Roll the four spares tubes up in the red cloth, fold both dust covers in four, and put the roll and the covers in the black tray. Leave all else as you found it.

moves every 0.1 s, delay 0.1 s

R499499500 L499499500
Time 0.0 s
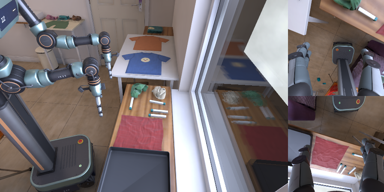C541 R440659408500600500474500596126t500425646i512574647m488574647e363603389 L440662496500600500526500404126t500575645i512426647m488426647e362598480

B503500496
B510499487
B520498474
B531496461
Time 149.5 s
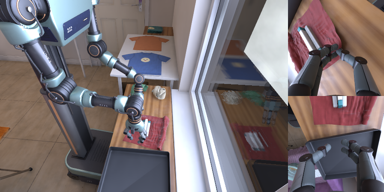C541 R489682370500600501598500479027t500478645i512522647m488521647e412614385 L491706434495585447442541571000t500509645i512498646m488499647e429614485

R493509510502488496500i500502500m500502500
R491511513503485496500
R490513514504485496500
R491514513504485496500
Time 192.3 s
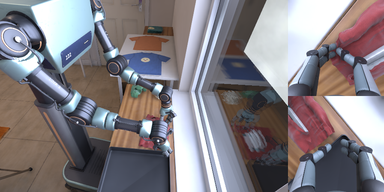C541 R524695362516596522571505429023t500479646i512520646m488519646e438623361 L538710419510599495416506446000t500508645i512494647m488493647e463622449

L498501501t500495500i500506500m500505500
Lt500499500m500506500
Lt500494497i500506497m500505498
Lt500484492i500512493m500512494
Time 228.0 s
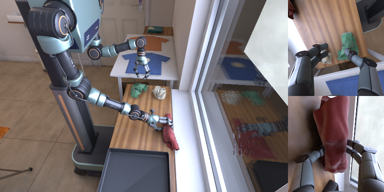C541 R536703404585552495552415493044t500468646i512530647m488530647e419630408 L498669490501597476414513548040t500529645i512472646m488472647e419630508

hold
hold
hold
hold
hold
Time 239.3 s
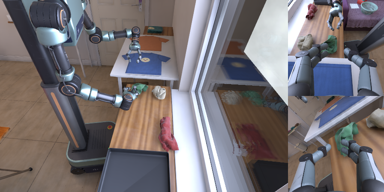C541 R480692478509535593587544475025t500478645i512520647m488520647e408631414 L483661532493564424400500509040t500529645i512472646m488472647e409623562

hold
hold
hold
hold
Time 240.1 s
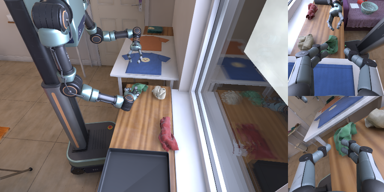C541 R481692478509534593586544475025t500478645i512520647m488520647e408631414 L484661531492565424400500510040t500529645i512472646m488472647e410623562

R499501505
R500503511
R502505517
R503507521
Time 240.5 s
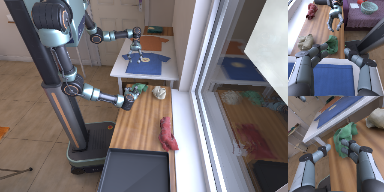C541 R482694482509534593586544476025t500478645i512520647m488520647e410631417 L484661531493565424400500510040t500529645i512472646m488472647e410623562

R503507521
R501506518500499500500
R501504515
R500503512
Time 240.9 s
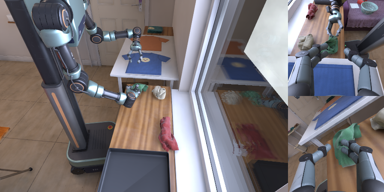C541 R483697491508534594587544476025t500478645i512520647m488520647e415630423 L484661531493565424400500510040t500529645i512472646m488472647e410623562

R500503511
R499503509
R500502506
R500501503
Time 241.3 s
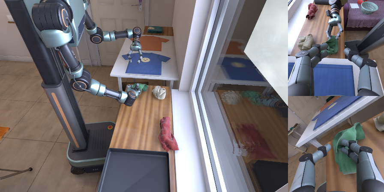C541 R483698495508534594586544476025t500478645i512520647m488520647e417629425 L484661531493565424400500510040t500529645i512472646m488472647e410623562

hold
hold
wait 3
R500499498
hold
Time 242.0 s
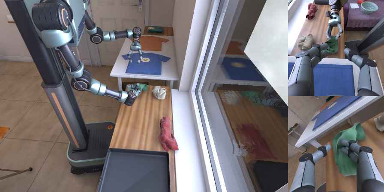C541 R483698495508534594586544476025t500478645i512520647m488520647e418629425 L484661531493565424400500510040t500529645i512472646m488472647e410623562

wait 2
Rt500505500i500495500m500495500
hold
Rt500505500i500495500m500495500
Rt500505500i500495500m500495500
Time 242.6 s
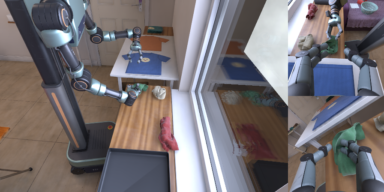C541 R484698495508534594587544476017t500482645i512517647m488517647e418629425 L484661531493565424400500510040t500529645i512472646m488472647e410623562

Rt500505500i500495500m500495500
Rt500505500i500495500m500495500
Rt500505500i500494500m500494500
Rt500505500i500494500m500494500
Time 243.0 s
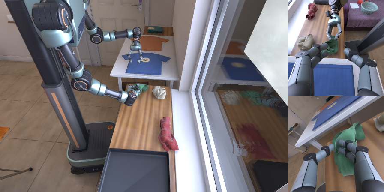C541 R484698495508534594587544476006t500488645i512511647m488511647e418629425 L484661531493565424400500510040t500529645i512472646m488472647e410623562

Rt500505500i500494500m500494500
Rt500505500i500494500m500494500
Rt500505500i500494500m500494500
Rt500506499i500494499m500494499
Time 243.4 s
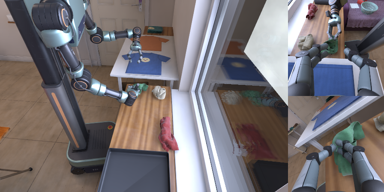C541 R484698495508534594586544476000t500493646i512506648m488506648e418629425 L484661531493565424400500510040t500529645i512472646m488472647e410623562

Rt500507497i500494497m500493497
Rt500519490i500484492m500484492
Rt500529481i500476486m500476486
Rt500532478i500474484m500473484
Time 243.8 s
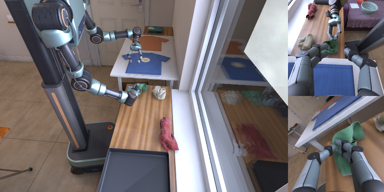C541 R484698495508534594586544476000t500494646i512503647m488504647e418629425 L484661531493565424400500510040t500529645i512472646m488472647e410623562

Rt500530479i500475485
Rt500529480m500475485
Ri500477486
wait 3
R499492496499500498500
R499484493498499496500
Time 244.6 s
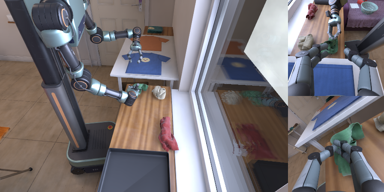C541 R484698495508535594587544476000t500496645i512501646m488503647e416630425 L484661531493565424400500510040t500529645i512472646m488472647e410623562

R500476489497498495500
R500471486497497494500
R501468484496497493500
R501469484496497493500
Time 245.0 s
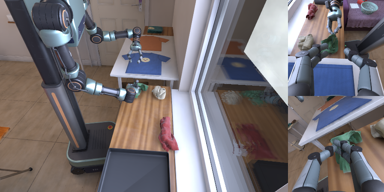C541 R484688490508539592591535477000t500497645i512501646m488503647e407630423 L484661531493565424400500510040t500529645i512472646m488472647e410623562

R501469484495497493500
R501468484495496493500
R502468484495496494500
R502468484495496494500
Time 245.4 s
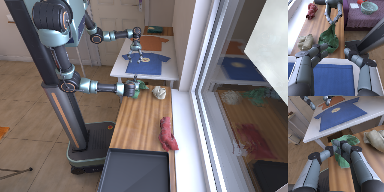C541 R484674483508545589595524479000t500497644i512501646m488503647e402630420 L484661531492565424400500510040t500529645i512472646m488472647e410623562

R502468484495496494500
R502468484496497494500
R502468485496497495500
R502469485496497496500
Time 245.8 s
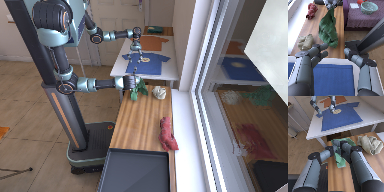C541 R485661476508551585597514482000t500497644i512500646m488503647e402630417 L484661531493565424400500510040t500529645i512472646m488472647e410623562

R503468486496497496500
R503468486496497496500
R503468486497498497500
R502468486497498497500
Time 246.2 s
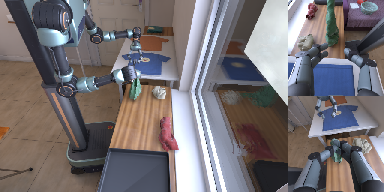C541 R487647470508556582599508486000t500498644i512501646m488503647e406630411 L484661531493565424400500510040t500529645i512472646m488472647e410623562

R502467487497498497500
R503467487497498497500
R503468487497498498500
R503468488497498498500
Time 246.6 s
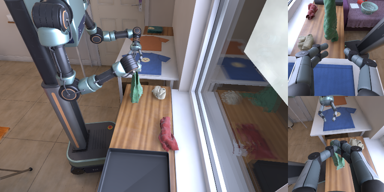C541 R488633464508560580599503488000t500498644i512501646m488503647e413630403 L484661531493565424400500510040t500529645i512472646m488472647e410623562

R503467488497498498500
R503468488497498498500
R502475490
R501481493499499500500
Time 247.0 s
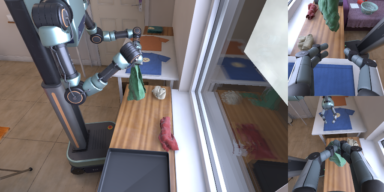C541 R490619459507564577600500490000t500498644i512501646m488503647e424628395 L484661531493565424400500510040t500529645i512472646m488472647e410623562

R500490497
R499496499
hold
Rt500526482
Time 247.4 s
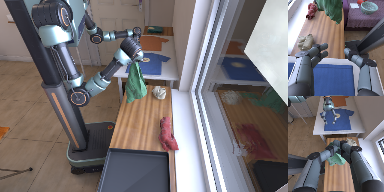C541 R490616458507564576600500491000t500498644i512501646m488503647e426627393 L484661531493565424400500510040t500529645i512472646m488472647e410623562

hold
hold
hold
R499499500
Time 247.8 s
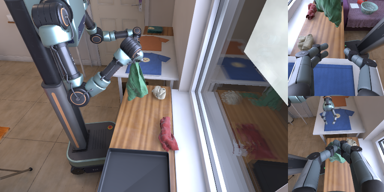C541 R490616458507564576600500491000t500498644i512501646m488503647e426627393 L484661531493565424400500510040t500529645i512472646m488472647e410623562

hold
hold
hold
hold
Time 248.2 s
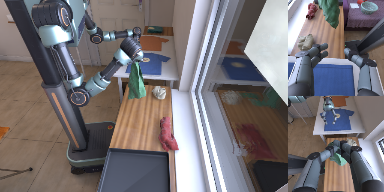C541 R490616458507564576600500491000t500498644i512501646m488502647e426627393 L484661531493565424400500510040t500529645i512472646m488472647e410623562

hold
hold
hold
hold
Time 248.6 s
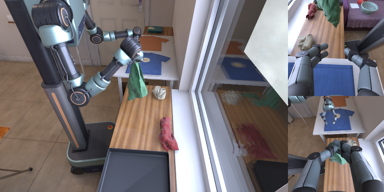C541 R490616458507564576600500491000t500498644i512501646m488503647e426627393 L484661531493565424400500510040t500529645i512472646m488472647e410623562

hold
hold
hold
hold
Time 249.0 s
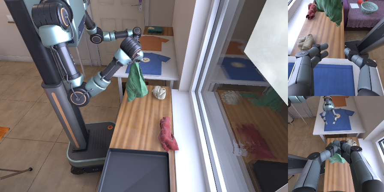C541 R490616458507564576600500491000t500499644i512501646m488503647e426627393 L484661531493565424400500510040t500529645i512472646m488472647e410623562

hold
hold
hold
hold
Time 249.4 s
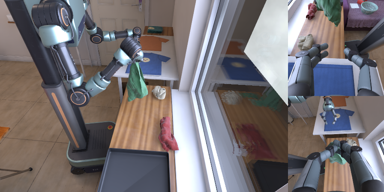C541 R490616458507564576600500491000t500499644i512501646m488503647e426627393 L484661531493565424400500510040t500529645i512472646m488472647e410623562

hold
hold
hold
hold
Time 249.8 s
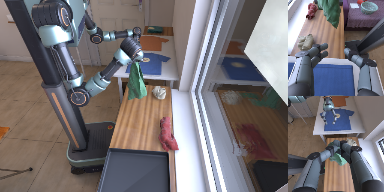C541 R490616458507564576600500491000t500499644i512501646m488503647e426627393 L484661531493565424400500510040t500529645i512472646m488472647e410623562

L501501495497498500500t500499500i500501500m500502500
L503504489494497500500t500496500i500504500m500505500
L506507483490495499500
L508508479487494499500t500496500i500504500
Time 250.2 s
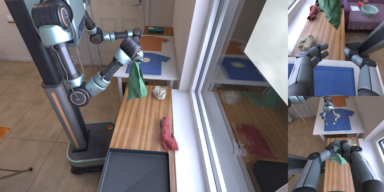C541 R490616458507564576600500491000t500499644i512501646m488503647e426627393 L485663528495560420400500506036t500527645i512474646m488475647e410624559

L508509477486493499500t500495499i500504499m500504499
L508510477487493498500t500498500i500501500m500501500
L508510476487493499500t500496499i500503499m500504499
L509509477486493499500t500501501i500499501m500499501
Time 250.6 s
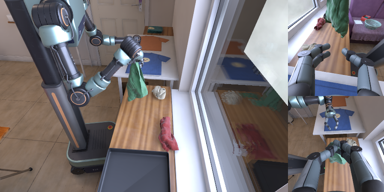C541 R490616458507564576600500491000t500499644i512501646m488503647e426627393 L489667518504542409400502496028t500523645i512478646m488478646e411626553

L509510476486493499500
L508510477487493499500
L506507482489494499500m500499500
L504505487492496499500
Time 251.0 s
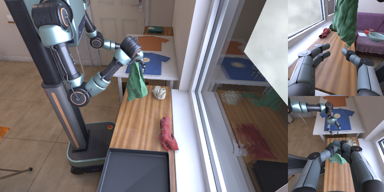C541 R490616458507564576600500491000t500499644i512501646m488503647e426627393 L493671508514522404401500486030t500524645i512477647m488478647e413627547

L501502493
L500500498499499500500
L499499500
hold
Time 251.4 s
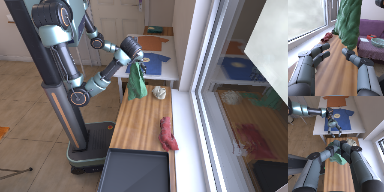C541 R490616458507564576600500491000t500499644i512501646m488503647e426627393 L494672505517517403401500483030t500524646i512477647m488477647e414627546

hold
hold
hold
L499499501
hold
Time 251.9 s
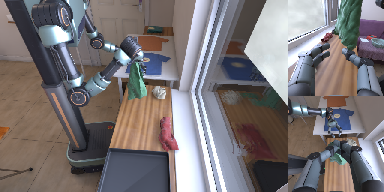C541 R490616458507564576600500491000t500499644i512501646m488503647e426627393 L494672505517517403401500483030t500524646i512477647m488477647e414627546

hold
hold
hold
hold
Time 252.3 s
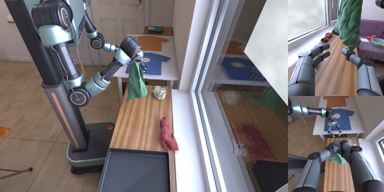C541 R490616458507564576600500491000t500499644i512501646m488503647e426627393 L494672505517517403401500483030t500524646i512477647m488477647e414627546

hold
hold
hold
hold
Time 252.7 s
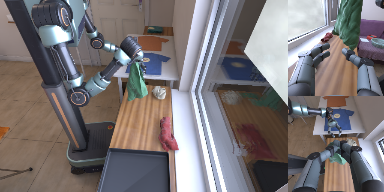C541 R490616458507564576600500491000t500499644i512501646m488503647e426627393 L494672505517517403401500483030t500524646i512477647m488477647e414627546

hold
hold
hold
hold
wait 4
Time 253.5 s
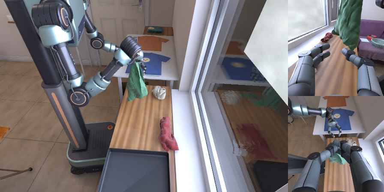C541 R490616458507564576600500491000t500499644i512501646m488503647e426627393 L494672505517517403401500483030t500524646i512477647m488477647e414627546

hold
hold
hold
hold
